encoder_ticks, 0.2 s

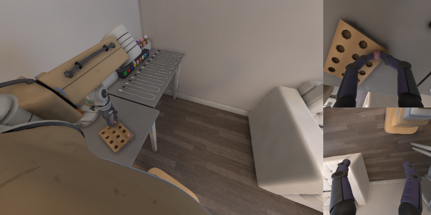R joints -22 139 31 113 -68 39 55, 340 -376 302, 0 0 -100, 0 100 0, 126, tips 0 -74 146, 0 74 147. L joints 98 5 125 120 55 -11 0, 234 465 30, 0 0 -100, 87 48 0, 11, tips 0 14 146, 0 -13 146. Torso joints 481. Base. Head 32 50. Camera 87 40 586, 54 34 -77, 53 -85 0
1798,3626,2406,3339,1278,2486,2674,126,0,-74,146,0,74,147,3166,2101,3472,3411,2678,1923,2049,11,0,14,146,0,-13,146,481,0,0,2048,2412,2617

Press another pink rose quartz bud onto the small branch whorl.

1799,3626,2406,3340,1277,2486,2674,126,0,-74,146,0,74,147,3176,2100,3464,3419,2682,1930,2041,0,0,-1,138,0,10,135,481,0,0,2048,2411,2617
